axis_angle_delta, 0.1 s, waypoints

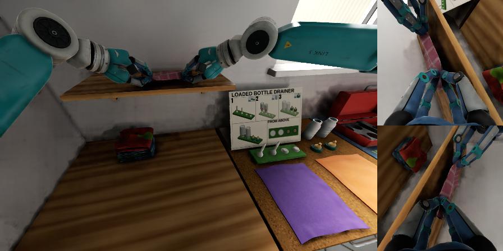R 580 -92 1151, 59 65 -49, 75 -20 63, 1, tips 0 -5 124, 5 0 127, 0 9 125, -10 0 125. L 591 32 1152, 60 -64 -48, -74 -21 -63, 4, tips 0 8 124, 9 0 125, 0 -9 125, -8 0 124. Base. Head -11 37. Camera 161 -17 1269, 78 -16 -61, -20 -98 0

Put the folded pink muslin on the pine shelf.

right position: 0.0 0.0 0.1; rotation: -0.13 0.64 -0.75 0.3; gripper: 1.8; thumb: 0.0 -1.5 -0.1; index: 1.7 0.0 -0.2; middle: 0.0 1.2 -0.2; ring: -1.1 0.0 -0.2
left rotation: 0.98 0.09 0.16 0.1; gripper: 2.0; thumb: 0.0 1.2 -0.1; index: 1.1 0.0 -0.2; middle: 0.0 -1.1 -0.2; ring: -1.2 0.0 -0.1
base: 0.0 0.0 0.0
head: -0.4 -0.2
